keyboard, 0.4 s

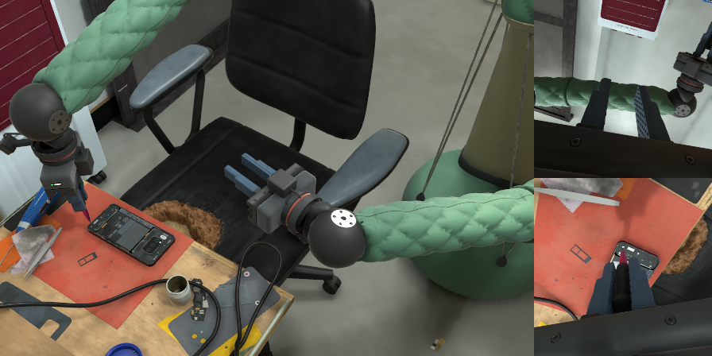R -346 729 610, 0 100 0, -11 0 99, 15. L -51 638 602, -72 0 70, -70 0 -72, 28. Camera 817, -1 74 67, 100 1 0

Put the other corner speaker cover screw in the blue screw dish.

R> q24 x15
